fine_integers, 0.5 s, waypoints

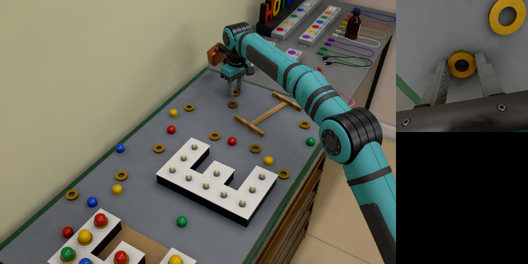R 973 -465 25, 0 0 -100, 19 98 0, 35. Camera 309 613 927, 46 -59 -66, -80 -60 -2
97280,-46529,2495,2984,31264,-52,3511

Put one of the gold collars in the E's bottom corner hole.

93888,-41627,6396,2539,31326,-31,2188
